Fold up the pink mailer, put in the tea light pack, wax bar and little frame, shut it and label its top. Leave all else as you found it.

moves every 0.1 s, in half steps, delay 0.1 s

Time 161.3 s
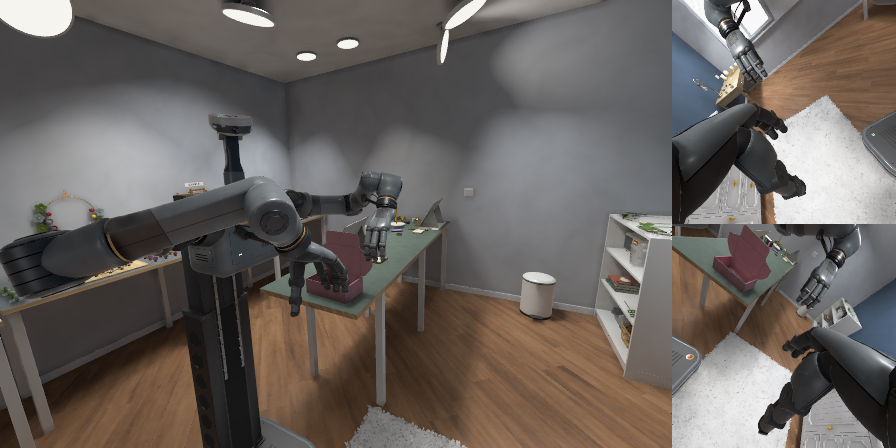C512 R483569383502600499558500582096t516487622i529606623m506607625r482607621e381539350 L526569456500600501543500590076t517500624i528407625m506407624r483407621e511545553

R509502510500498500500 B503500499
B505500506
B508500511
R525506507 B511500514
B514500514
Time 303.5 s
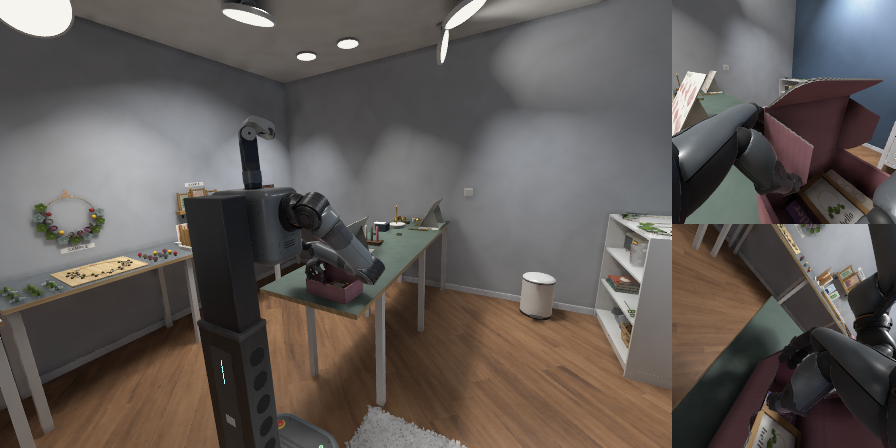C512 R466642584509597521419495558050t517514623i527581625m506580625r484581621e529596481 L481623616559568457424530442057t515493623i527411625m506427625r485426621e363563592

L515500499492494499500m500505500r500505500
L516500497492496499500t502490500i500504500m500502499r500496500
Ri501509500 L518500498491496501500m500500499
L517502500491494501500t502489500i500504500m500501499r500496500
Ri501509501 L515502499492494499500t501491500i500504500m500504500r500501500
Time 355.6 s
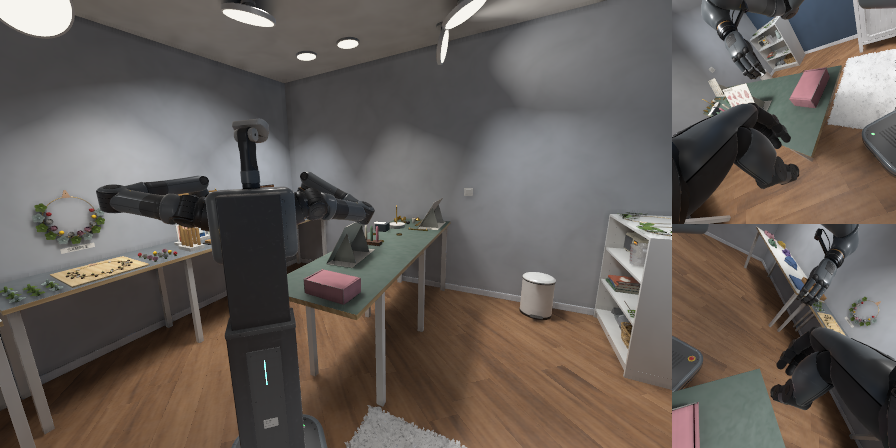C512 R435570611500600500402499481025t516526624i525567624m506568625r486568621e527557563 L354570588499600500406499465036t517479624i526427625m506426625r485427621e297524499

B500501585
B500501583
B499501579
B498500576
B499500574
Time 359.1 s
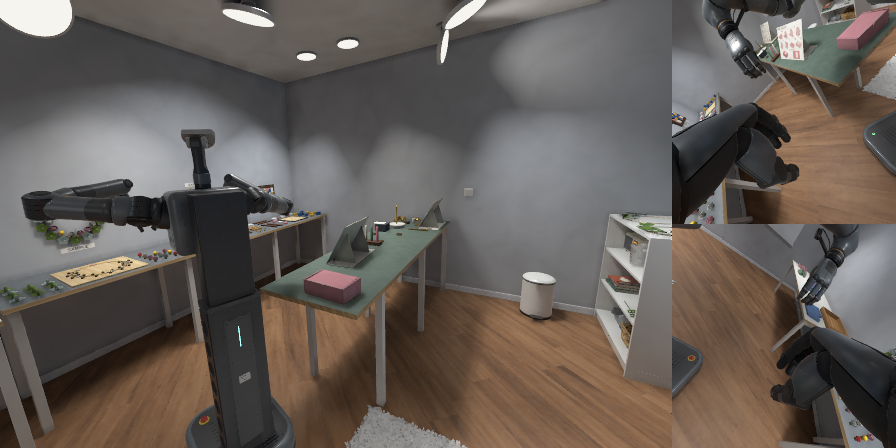C512 R325569652500600501417500444025t516526624i525567624m506568625r486568621e421558648 L259569599499600500429500430036t517479624i526427625m506426625r485427621e244527491

B564497463
L502500501 B562497465
B559497466
B555497466
B551497470
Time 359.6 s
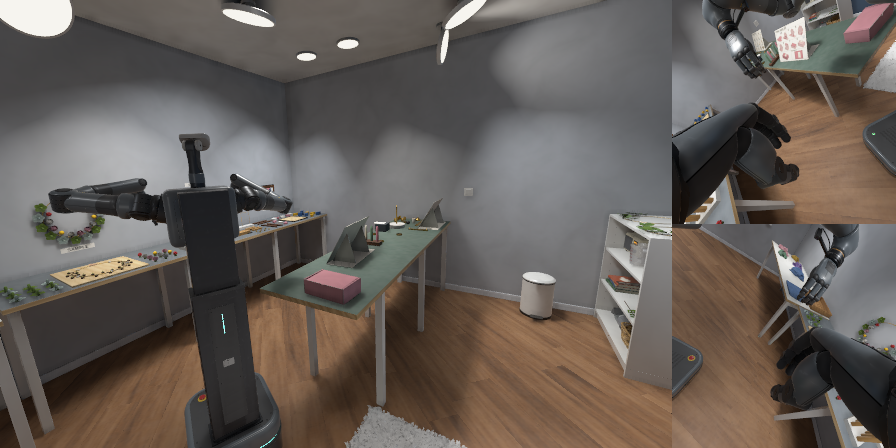C512 R322570686500600500410500456025t516526624i525567624m506568625r486568621e418558667 L250570642500600500419500441036t517479624i526427625m506426625r485427621e220527538

B547498474
B541498478
B536498481
B530499483
R502496494 L502496494 B524499489
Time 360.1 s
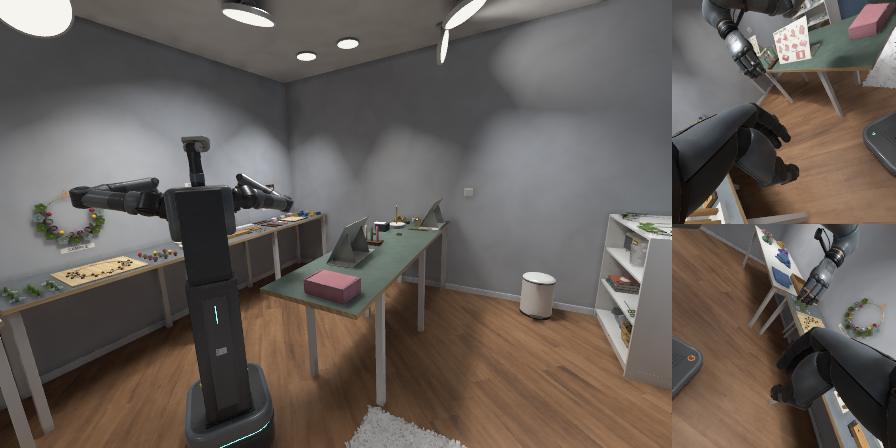C512 R324570708500600500406500466025t516526624i525567624m506568625r486568621e418558680 L248570673500600500414500450036t517479624i526427625m506426625r485427621e207527574

B517499493
B511499495
L500500494
B502499498
B504499496
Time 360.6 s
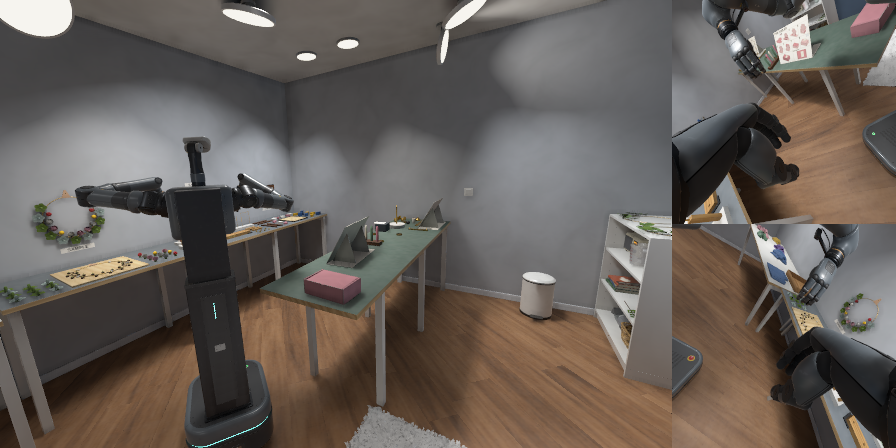C512 R324570715500600500405500468025t516526624i525567624m506568625r486568621e417558686 L246570680500600500413500451036t517479624i526427625m506426625r485427621e203527585

B508499492
B512499491
B515499491
B518499491
B521499490
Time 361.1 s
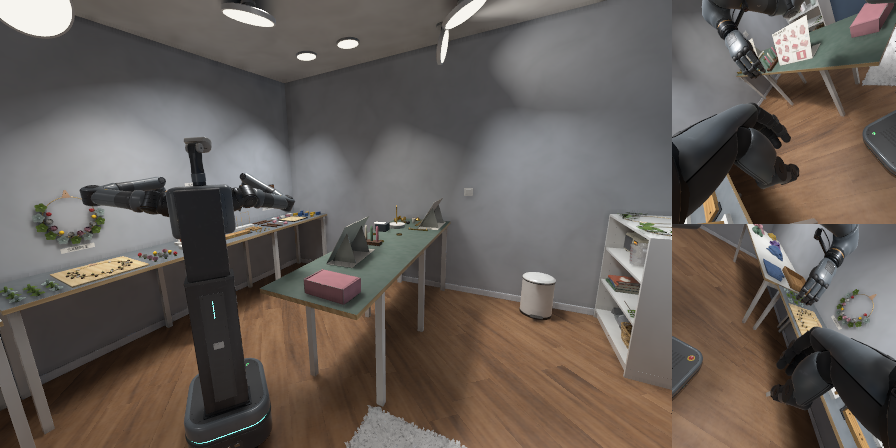C512 R327570720500600500404500471025t516526624i525567624m506568625r486568621e418558687 L248570688500600500411500455036t517479624i526427625m506426625r485427621e201527593

B525499489
B528499488
B531499487
B534499485
B536499483
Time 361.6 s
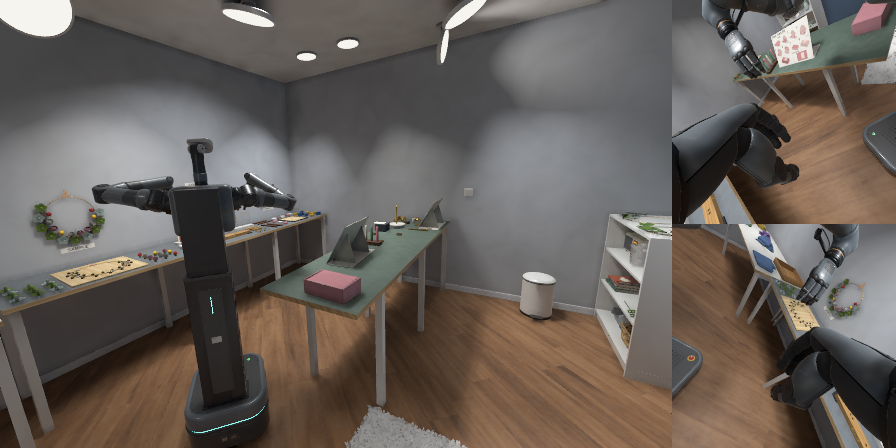C512 R331569734500600500402500478025t516526624i525567624m506568625r486568621e420558694 L251569708500600500408500461036t517479624i526427625m506426625r485427621e197527616

B539499482
B542500480
L501500503 B545500478
B548500474
R501502503 B551499470
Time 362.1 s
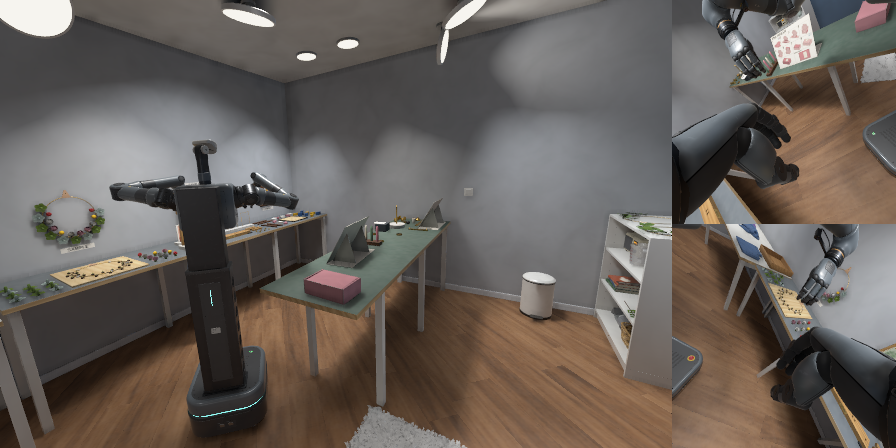C512 R338569755500600501401500488025t516526624i525567624m506568625r486568621e422558707 L255569737500600500404500470036t517479624i526427625m506426625r485427621e193527649

B553499468
B555499466
B557499465
B559499462
B561499460
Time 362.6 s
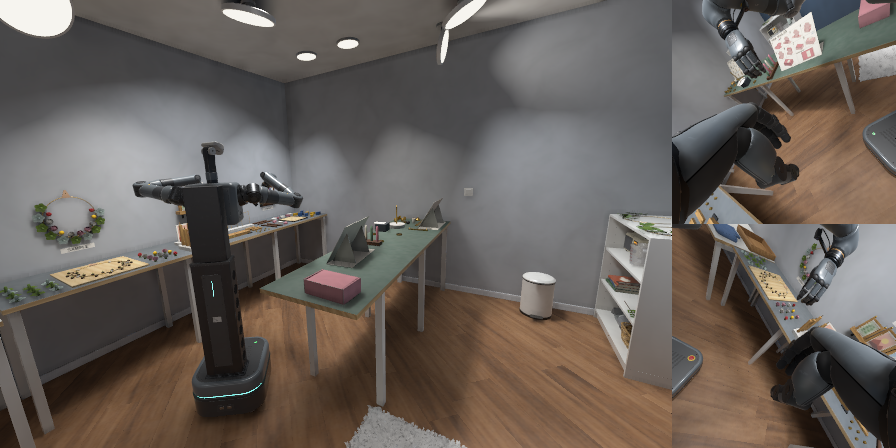C512 R350569781500600500400500501025t516526624i525567624m506568625r486568621e427558722 L266570775500600500401500483036t517479624i526427625m506426625r485427621e192527695

L502500501 B563498458
B564498456
B565498456
B567498456
B569497454
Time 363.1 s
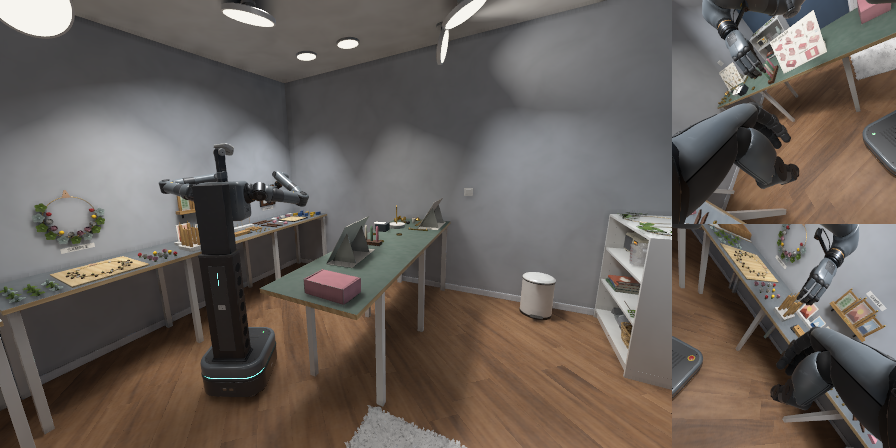C512 R370570809500600500401500517025t516526624i525567624m506568625r486568621e436558738 L285570817500600500400500499036t517479624i526427625m506426625r485427621e200527749

B570497454
B571497454
B571497454
B572497452
B573497452
